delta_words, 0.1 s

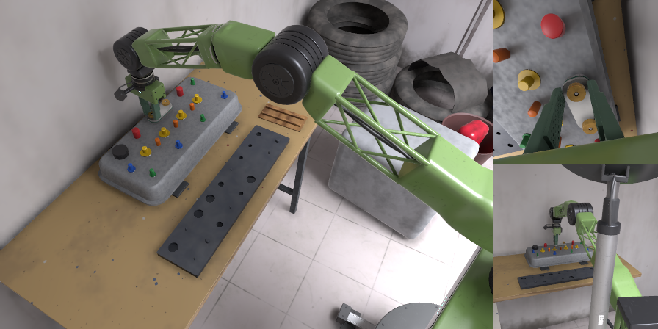R -295 824 872, -1 100 0, -83 0 56, 33. Camera 933, 0 77 63, 100 0 0

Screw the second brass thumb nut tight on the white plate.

R right 1 ccw 21
